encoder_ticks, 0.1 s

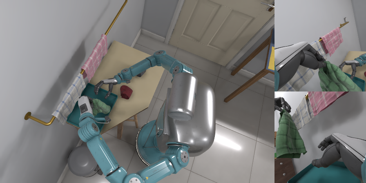R joints 36 47 -45 108 -4 0 112, 546 -95 964, 24 93 -29, 89 -9 46, 49, tips 15 15 125, 21 79 125, 4 79 125. L joints 131 38 -103 86 -39 39 172, 560 44 1212, -1 -52 -86, -63 66 -39, 0, tips 14 -36 126, 22 -48 125, 4 -48 126. Torso joints 258. Base. Camera 362 396 2213, -3 -41 -91, -98 -14 10
2453,2584,1535,3282,2006,2046,3321,49,15,15,125,21,79,125,4,79,125,3538,2483,872,3032,1599,2489,4007,0,14,-36,126,22,-48,125,4,-48,126,258,0,0,2048

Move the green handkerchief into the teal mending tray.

2448,2573,1532,3301,2050,1993,3364,49,15,14,125,21,79,125,4,79,125,3657,2446,704,3032,1732,2437,4016,0,16,-46,123,21,-43,123,5,-45,124,258,0,0,2048
